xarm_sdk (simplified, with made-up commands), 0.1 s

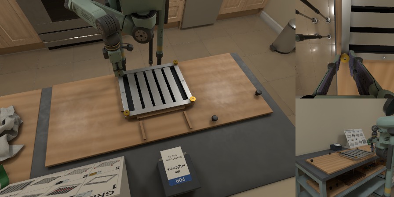R 439 -178 947, 0 0 -100, 100 2 0, 23. Base. Camera 1026 -164 1556, -54 12 -84, 24 97 -1
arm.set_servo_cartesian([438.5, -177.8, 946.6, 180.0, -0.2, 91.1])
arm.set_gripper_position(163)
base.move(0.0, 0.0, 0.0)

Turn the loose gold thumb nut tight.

arm.set_servo_cartesian([438.5, -178.8, 947.1, 180.0, -0.2, 65.2])
arm.set_gripper_position(97)
base.move(-0.1, 0.0, 0.0)
